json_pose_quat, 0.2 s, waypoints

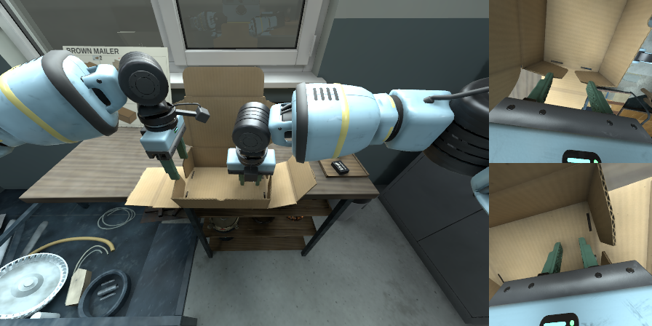R 540 -16 776, 18 0 -98, -3 -100 -1, 33. L 537 170 848, 1 0 -100, -100 3 -1, 64. Base. Head 0 45. Camera 239 -1 1149, 71 0 -70, 0 -100 0
{"right": {"position": [0.540, -0.016, 0.776], "rotation": [0.001, -0.996, 0.015, -0.091], "gripper": 0.033}, "left": {"position": [0.537, 0.170, 0.848], "rotation": [0.003, -0.698, 0.716, -0.003], "gripper": 0.064}, "base": [0.000, 0.000, 0.000], "head": [0.000, 0.786]}

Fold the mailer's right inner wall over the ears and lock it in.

{"right": {"position": [0.542, -0.017, 0.758], "rotation": [0.004, -0.996, 0.015, -0.087], "gripper": 0.032}, "left": {"position": [0.541, 0.170, 0.827], "rotation": [0.038, -0.697, 0.715, -0.037], "gripper": 0.059}}
